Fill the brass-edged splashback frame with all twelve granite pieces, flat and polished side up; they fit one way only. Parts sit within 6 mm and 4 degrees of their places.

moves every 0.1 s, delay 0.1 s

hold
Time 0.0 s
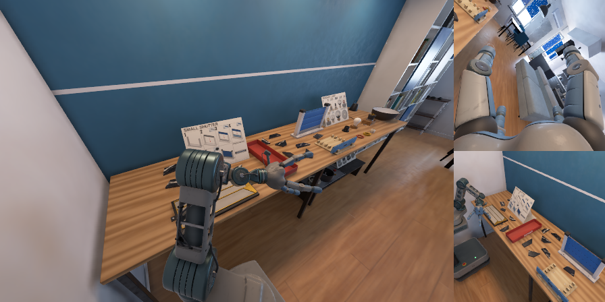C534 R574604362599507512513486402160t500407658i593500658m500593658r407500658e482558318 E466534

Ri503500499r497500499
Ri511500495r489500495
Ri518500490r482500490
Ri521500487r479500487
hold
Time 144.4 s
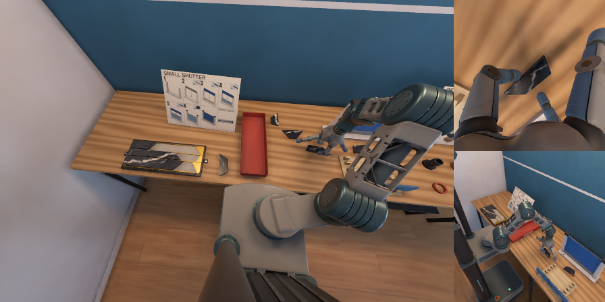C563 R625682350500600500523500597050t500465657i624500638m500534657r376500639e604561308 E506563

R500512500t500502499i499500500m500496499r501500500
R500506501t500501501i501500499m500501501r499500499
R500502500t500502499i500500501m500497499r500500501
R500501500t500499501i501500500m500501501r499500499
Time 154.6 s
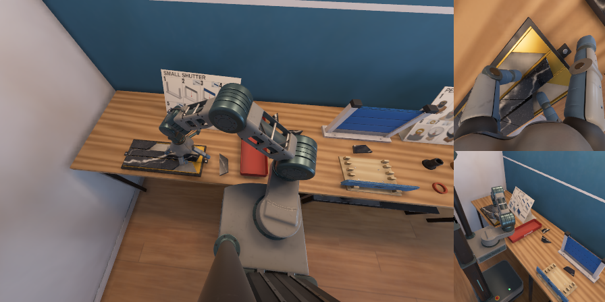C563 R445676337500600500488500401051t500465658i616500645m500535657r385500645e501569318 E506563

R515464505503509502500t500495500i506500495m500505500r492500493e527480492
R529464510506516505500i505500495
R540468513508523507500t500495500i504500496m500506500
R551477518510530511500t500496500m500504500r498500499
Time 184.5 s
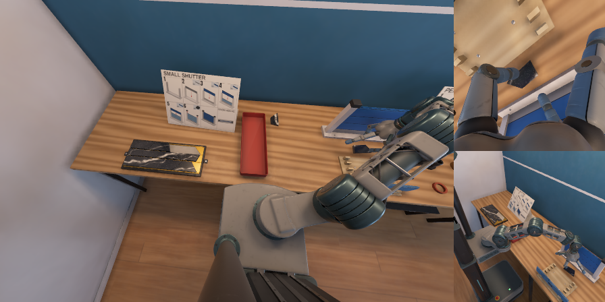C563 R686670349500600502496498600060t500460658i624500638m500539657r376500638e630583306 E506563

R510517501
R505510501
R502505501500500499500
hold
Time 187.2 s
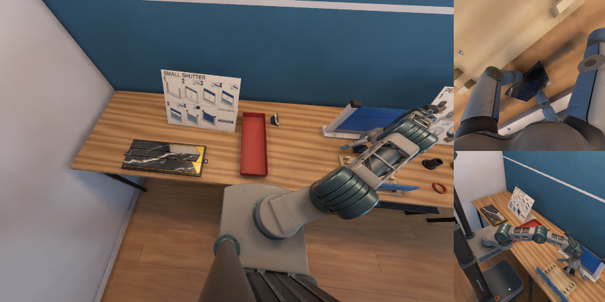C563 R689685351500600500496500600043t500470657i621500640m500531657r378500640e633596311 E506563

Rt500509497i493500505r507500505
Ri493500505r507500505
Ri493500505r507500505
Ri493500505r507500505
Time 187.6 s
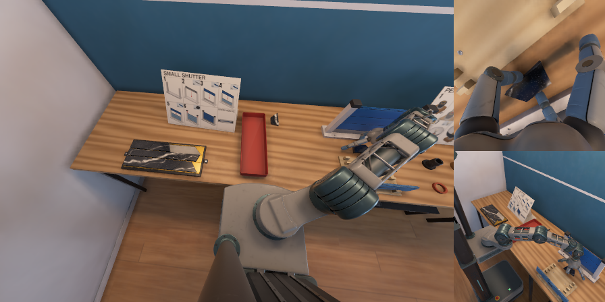C563 R689685351500600500496500600042t500470657i613500647m500531657r387500647e633596311 E506563

Ri493500505r507500505
Ri493500504r507500504
R500498500i493500504r507500504
R500495500i492500504r508500504
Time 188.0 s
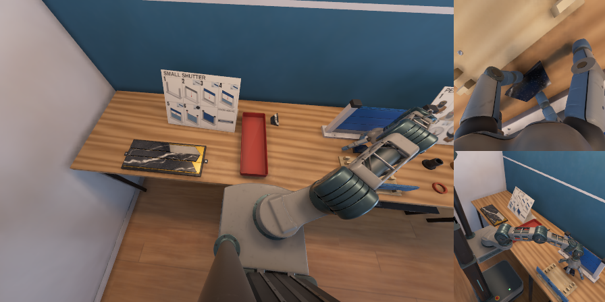C563 R689685351500600500496500600042t500470657i605500652m500531657r395500652e633596311 E506563

R499488500501500499500r507500504
R498480500502500497500i495500503
R493471499506498493500
R486465499510495488500e481444471
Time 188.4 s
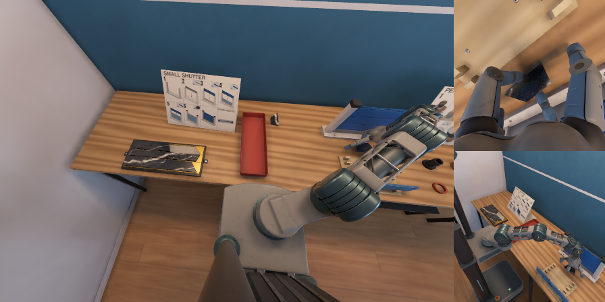C563 R688678351505600504495496600042t500470657i598500656m500531657r402500656e631585308 E506563

R473462498512492485500
R460462497513488484500
R448467498513484484500
R439473498511481484500
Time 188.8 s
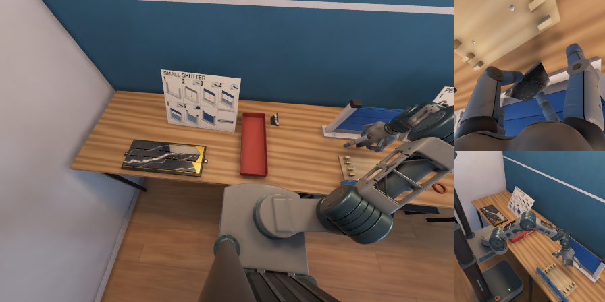C563 R673662351526593526476481595042t500470657i598500656m500531657r402500656e615561292 E506563

R434482498507480486500
R432490499504480488500
R433496499502480492500e468485481
R434499499500479494500e473489485
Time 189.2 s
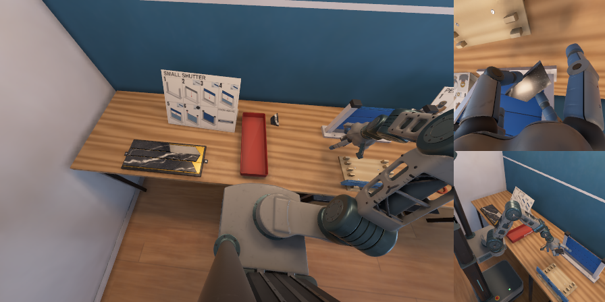C563 R645656351533585542445481582042t500470657i598500656m500531657r402500656e597549281 E506563

R434500499498479496500e476491488
R434501500496480498500e478492491
R435501500494480499500
R435500501493479499500
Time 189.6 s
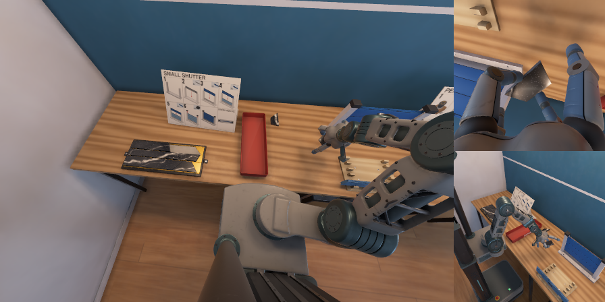C563 R617656351524585547423488562042t500470657i598500656m500531657r402500656e587545277 E506563

R435499501492479500500
R435499501492479500500
R435500501492478500500e487499501
R435500502492478501500e488502504
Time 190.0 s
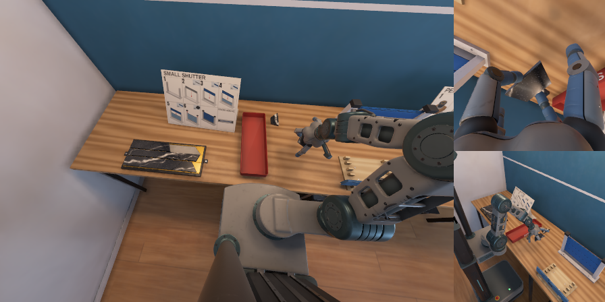C563 R589656351511590542407494536042t500470657i598500656m500531657r402500656e581543276 E506563

R435499502492479501500e488501509
R434500504493478500500e487501514
R434500504495478500500
R435499503496478500500
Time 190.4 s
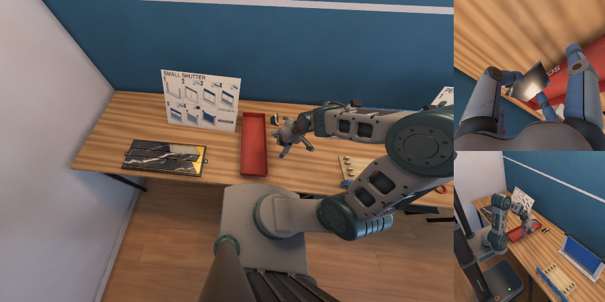C563 R560657352499594534400497505042t500470657i598500656m500531657r402500656e575544281 E506563

R435499503498478501500
R435500503499478501500
R435500502501479501500
R435499501503479501500
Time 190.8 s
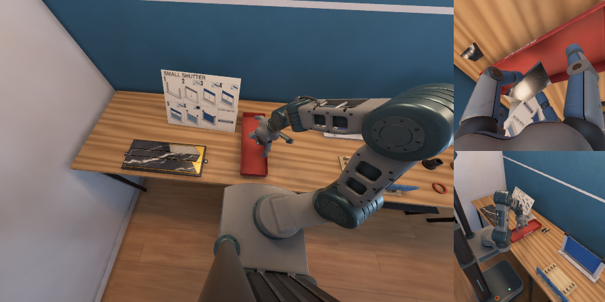C563 R532657353488594531404496473042t500470657i598500656m500531657r402500656e568545289 E506563

R435499501505478502500
R435500500506478503500
R436500500507479503500
R436499500507479502500e473509513
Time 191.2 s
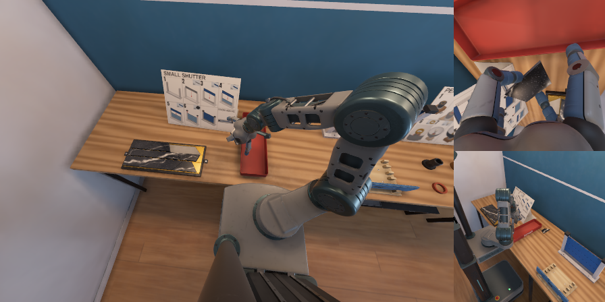C563 R504657354475591532417497444042t500470657i597500656m500531657r402500656e558547297 E506563

R435499499506479502500e472511513
R435499498505479501500
R435500498503479499500
R435500499501479496500
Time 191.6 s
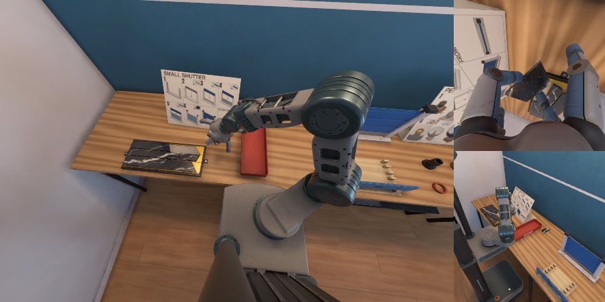C563 R476657353465589529439502421042t500470657i598500656m500531657r402500656e544552304 E506563

R435502499498479493500
R434506499494479490500
R435512499491479488500
R437519499489479487500e434539537
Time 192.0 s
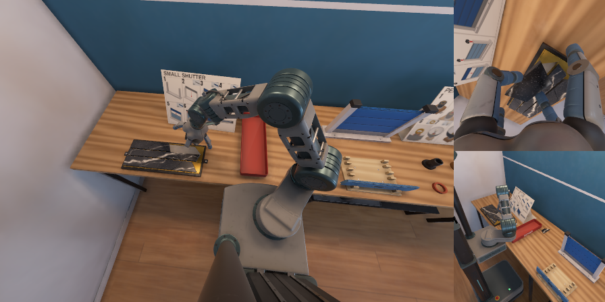C563 R448660352473596511467501406042t500470657i598500656m500531657r402500656e521561317 E506563

R444524499487481487500
R456526500486484488500
R471524501487489490500
R485520501490494492500
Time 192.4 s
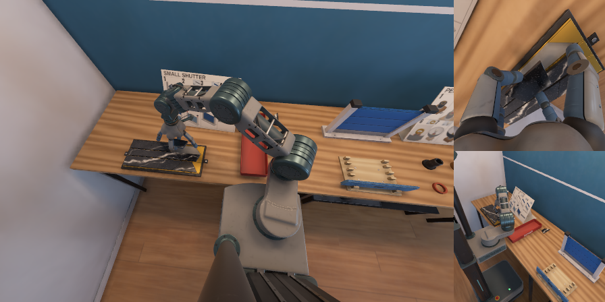C563 R430671351492599487489486402042t500470657i597500656m500531657r402500656e495578332 E506563

R494512501494498495500
R498506501497500497500
hold
R500500501
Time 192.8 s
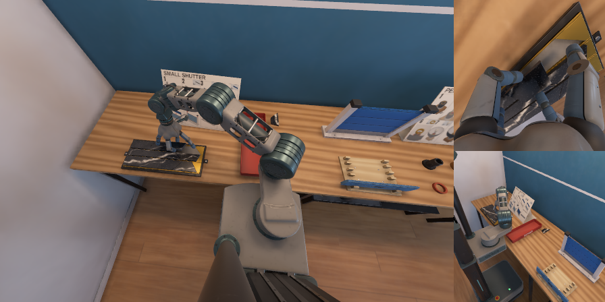C563 R428674351498598480490480402042t500470657i597500656m500531657r402500656e489584335 E506563

hold
hold
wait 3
R500500500t500507498r501500500
R500502499t500505498m500489496
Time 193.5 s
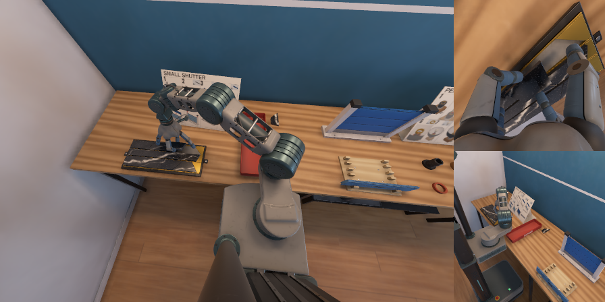C563 R428675351497598480490480402042t500470657i597500656m500531657r402500656e489584335 E506563

R499505499500499500500t500505499m500491497
R499507500t500505499i502500499m500492497r498500499
R500508500t500504499i504500498r496500498
R500508500i505500497m500493497r494500497
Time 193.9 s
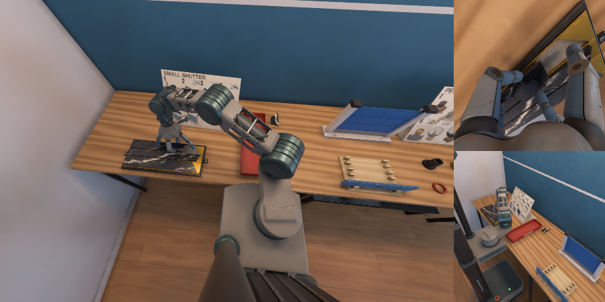C563 R428678351498598480491480402043t500469658i599500655m500531657r402500655e488585336 E506563

R500506500i505500497r494500497
R499503501i505500497m500494498r495500497
R499501502i504500498r496500498
R498500503i504500498r497500498
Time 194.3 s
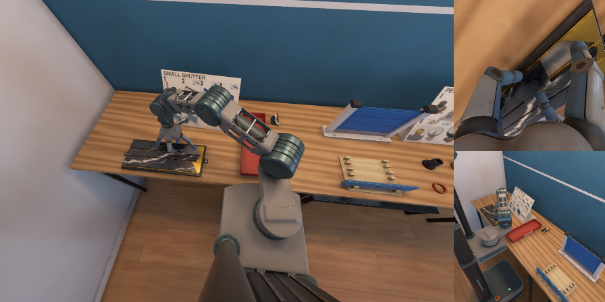C563 R427679352498598480491480402043t500469658i605500652m500531657r395500652e487587336 E506563

hold
Rt500502499m500495498
Rt500501500i499500500m500498500
R500501501t500498500i498500501m500501500r501500501
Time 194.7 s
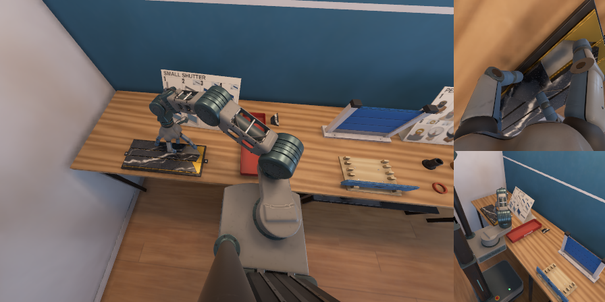C563 R427679352498598480491480402044t500470658i607500651m500533657r394500651e487587336 E506563

Rt500496500m500503500
Rt500494500m500504500
Rt500496500
R500500500
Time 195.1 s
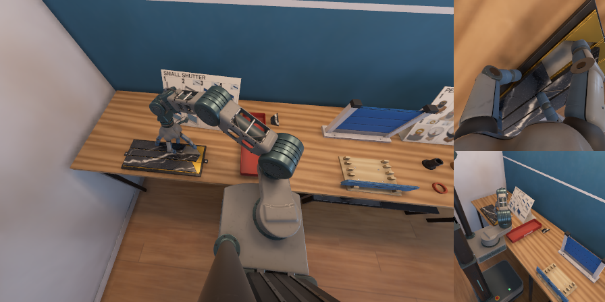C563 R427680352497598480491480402052t500464658i605500652m500536657r395500652e487587336 E506563

Rm500502500
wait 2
R500498500t500499500i506500496m500499500r494500496
R500495500t500498500i512500492m500501500r488500492
R501488500i514500490r487500491
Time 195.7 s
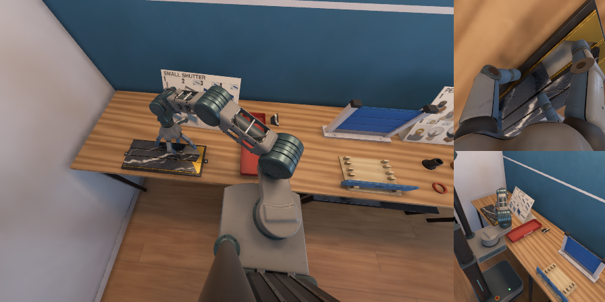C563 R427679352497598480491480402055t500463658i608500650m500537657r392500650e487587336 E506563

R502481500502500502500t500496500i512500491m500504500r489500491
R508471501507502507500i508500494r492500494
R517463502512505512500t500495500i505500496m500505500r495500496
R532460504515509517500t500496500m500504500r497500497
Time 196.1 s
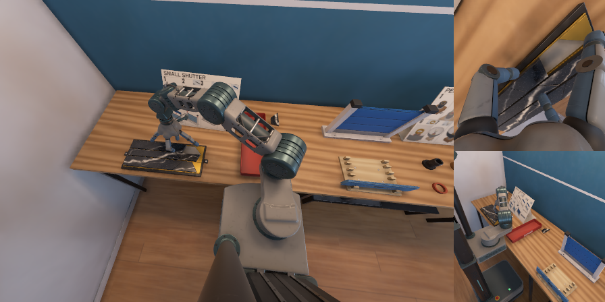C563 R429670353490599487490486401062t500459658i622500640m500541657r378500640e499576331 E506563

R544463507517512520500t500496500m500504500
R555469511517516520500t500496500m500504500
R562476513515518518500t500496500m500504500
R565486515510518515500t500495500m500505500
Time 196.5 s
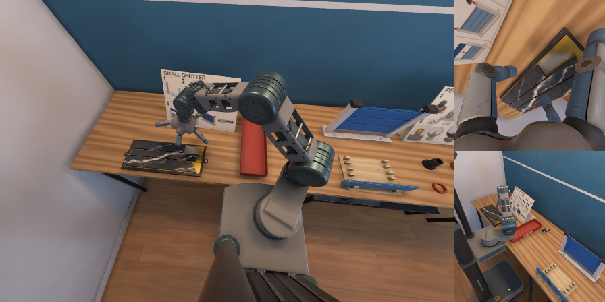C563 R448655358463592516471505404073t500454658i624500638m500546658r376500638e530558314 E506563

R565494517507518512500m500504500e550485474
R564499519504518508500t500495500m500506500e540491480
R563500519501518505500e533492486
R563501520499518503500t500495500m500506500e529493490
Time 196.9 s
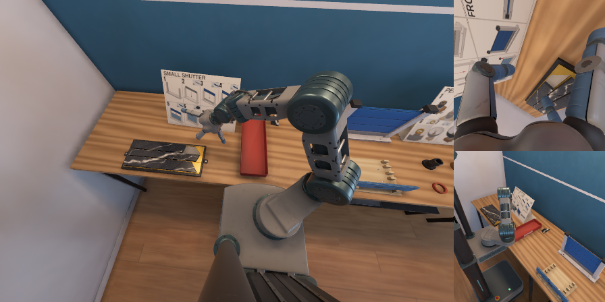C563 R475652366456582536446507416084t500448658i624500638m500551658r376500638e549553305 E506563

R563501521498517502500e528495491
R563500520498517501500t500494500m500506500
R562500520499518500500
R562500520499518500500t500494500m500506500
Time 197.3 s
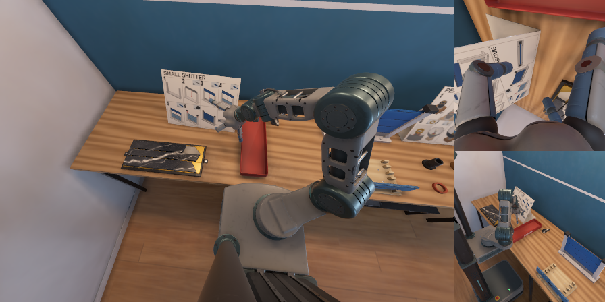C563 R502652374464582544426504433096t500442658i624500638m500557658r376500638e560551301 E506563

R563500520499518501500m500505500
R563500521499518501500t500495500m500506500
R562500521499518500500t500495500m500505500
R562501521498518500500t500494500m500506500
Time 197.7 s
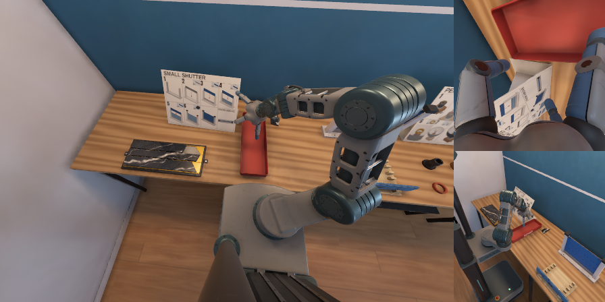C563 R530652383476582551411502455108t500436658i624500638m500563658r376500638e568550301 E506563

R562503521496518500500m500505500
R562509522493518500500t500495500m500506500e515510514
R561515524489518499500t500495500m500506500e515516523
R559522525484517499500t500495500m500505500e514520538
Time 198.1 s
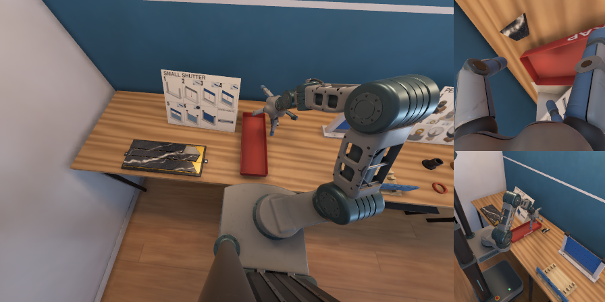C563 R557654392489586549402499480121t500430658i624500638m500570658r376500638e575554307 E506563

R556527525479516499500t500495500m500505500e514525549
R545530523476514499500t500496500m500505500
R535529518476511498500
R521524511479506498500
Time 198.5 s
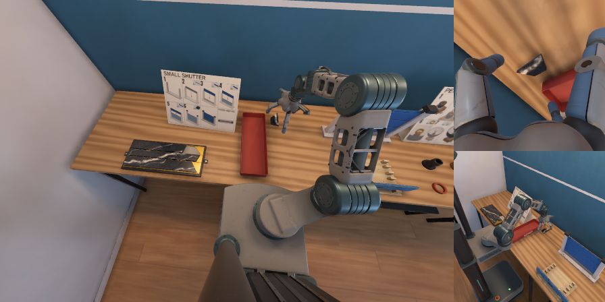C563 R578667401498598521400497503132t500424658i624500638m500576658r376500638e580567329 E506563

R510519506484503499500
R504511502491501499500
R501505501496501499500
R500501500
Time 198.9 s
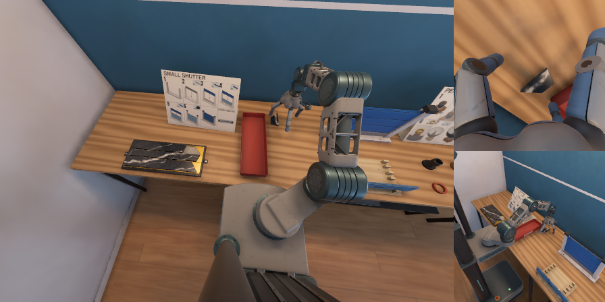C563 R583674403500600500400500507134t500424658i624500638m500577658r376500638e579574340 E506563

R500500500500500500500
hold
R500500500
hold
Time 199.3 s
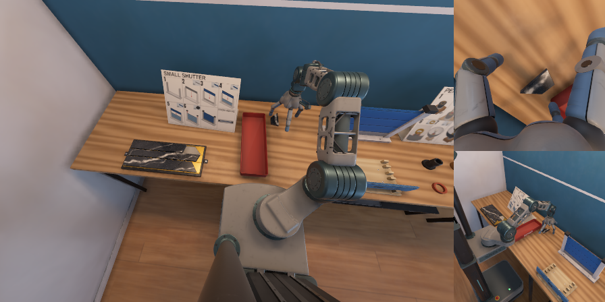C563 R583674403500600500400500508134t500424658i624500638m500577658r376500638e579574340 E506563

hold
R500502500
R500505500
R500512500
R501518499
R501521500
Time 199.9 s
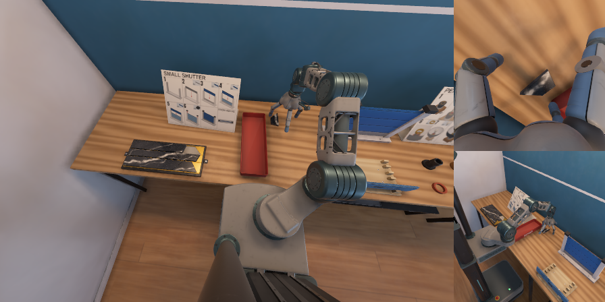C563 R583678403500600500400500508134t500424658i624500638m500577658r376500638e579577341 E506563

R500520500
R499514500
R500508500
R500503500
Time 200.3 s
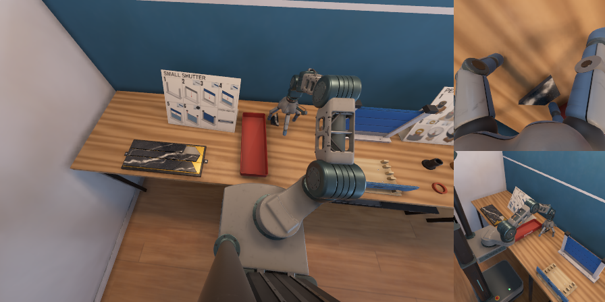C563 R583685403500600500400500508134t500424658i624500638m500577658r376500638e579580343 E506563

hold
Rt500504500m500495500
Rt500510500m500489500
Rt500510500m500489500
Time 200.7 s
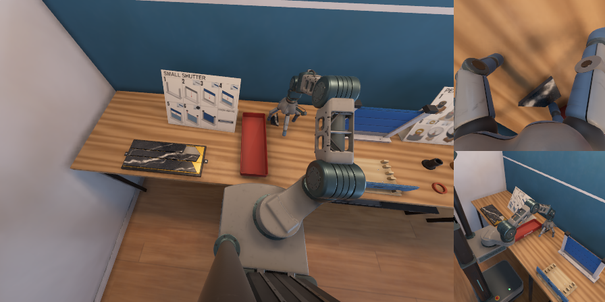C563 R583685403500600500400500508129t500426658i624500638m500574658r376500638e579580343 E506563

Rt500510500m500502500
Rt500510500
Rt500500499m500496500
Rt500500499i498500502m500487500r503500503
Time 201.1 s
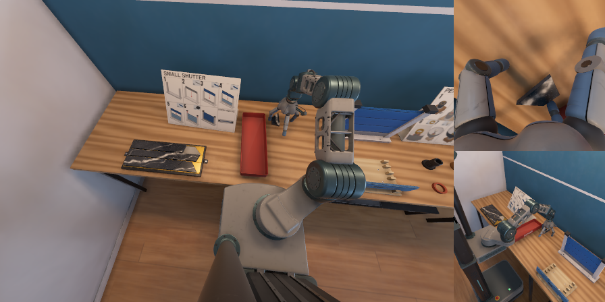C563 R583685403500600500400500508114t500440658i624500638m500573658r376500638e579580343 E506563

Rt500504500i500500499m500497500r500500499
Rt500505500m500502499
Rt500501500i501500499m500499500r499500499
Rt500503500i499500501m500491500r501500501
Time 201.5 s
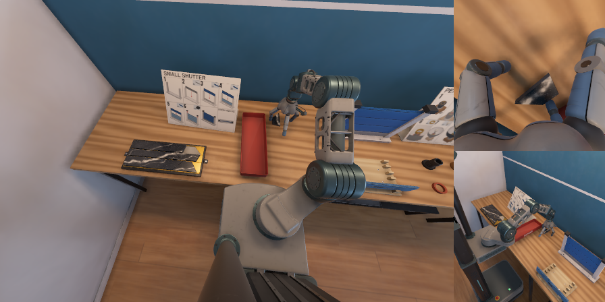C563 R583685403500600500400500508107t500442657i624500638m500567658r376500638e579580343 E506563

Rt500502500i500500499m500496500r500500499
Rt500501500i500500499m500500499r500500499
Rt500504500i499500500m500495500r501500500
Rt500507499i497500503m500489499r502500502
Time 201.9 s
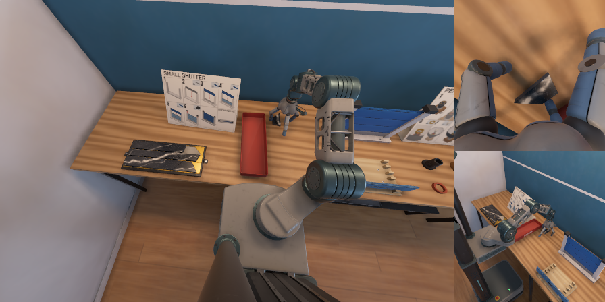C563 R583685403500600500400500508101t500443657i623500638m500563657r377500638e579580343 E506563

Rt500510499i495500504m500485499r505500504
Rt500504500i494500505m500493500r506500505
Rt500503500i493500505m500495500r507500505
Ri493500505m500496500r507500505
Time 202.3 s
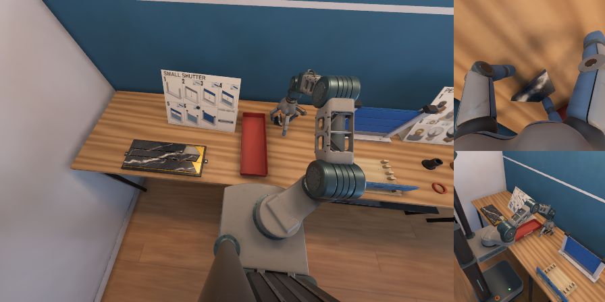C563 R583685403500600500400500508081t500452657i618500643m500552657r382500642e579580343 E506563

Rt500510498i493500505m500488498r507500505
Rt500510498i494500504m500488498
Rt500509499i494500504m500489498r505500504
Rt500507500i494500504m500491499r505500504
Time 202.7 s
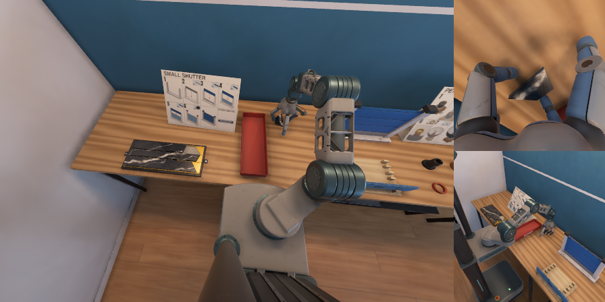C563 R583685403500600500400500508062t500461655i610500648m500543656r389500648e579580343 E506563

Rt500506500i495500503m500492499r506500504
Rt500506500i495500503m500493499r507500504
Rt500506500i495500503m500493499r508500504
Rt500505500i495500503m500493499r507500504
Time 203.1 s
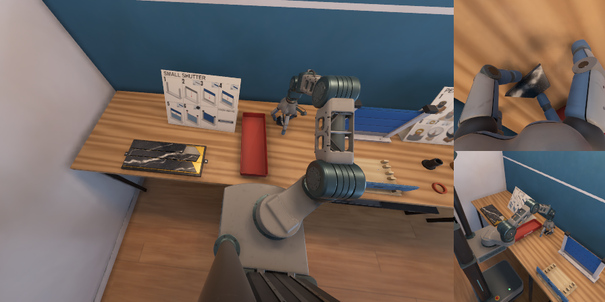C563 R583685403500600500400500508047t500469655i604500652m500535655r396500652e579580343 E506563

Rt500493502i520500486m500503503r478500485
Rt500491502i520500486m500504503r480500487
R498500500t500492502i518500487m500504503r484500489
R497500500t500498501m500501501r492500493
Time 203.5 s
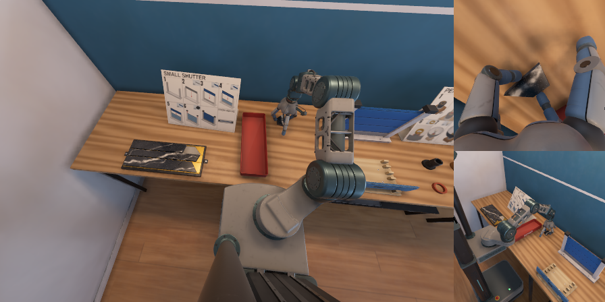C563 R583685403500600500400500508054t500463657i618500642m500537658r382500643e579580343 E506563

R497500500t500501500
Rm500499499
hold
Rt500506500m500493500
Rm500494500
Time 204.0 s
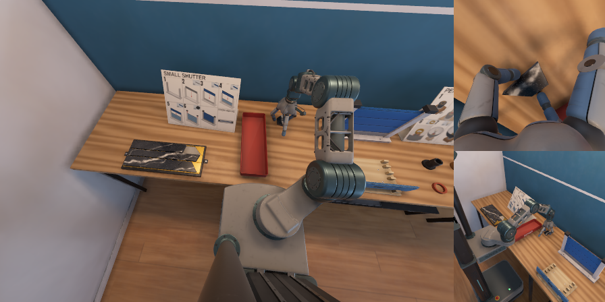C563 R582685403500600500400500508054t500463658i624500638m500536658r376500638e579580343 E506563

Rt500506500m500494500
Rt500500499m500494500
Rt500503499m500495499
Rt500506497i496500503m500491496r502500502
Rt500510497i493500506m500488495r506500505
